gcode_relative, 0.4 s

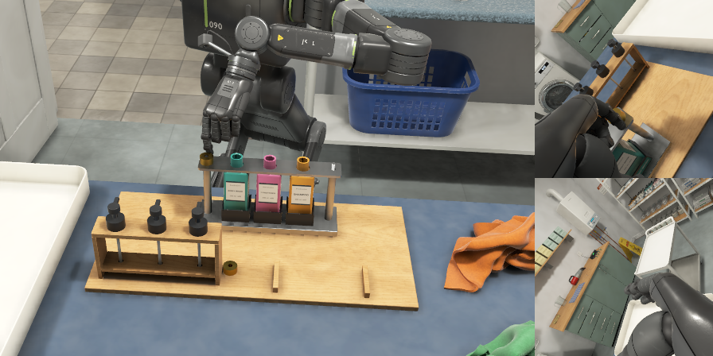R 497 -188 537, 83 53 -18, 50 -85 -17, 96, tips 15 -12 123, 21 106 124, 4 106 125, -13 107 122, -28 104 102. L 456 158 171, 1 0 -100, -100 8 -1, 42, tips 15 -6 124, 16 -83 126, 7 -44 74, -10 -41 66, -21 -39 60. Base. Camera 1506 694 933, -75 -31 -59, -40 92 3

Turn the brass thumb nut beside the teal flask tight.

T1 G91 G1 X-1.1 Y0.6 Z0.5
T2 G91 G1 X17.2 Y14.7 Z1.1 A0.0 B0.0 C0.0 S44.1
T2 M100 (index) -0.2 -5.1 0.1
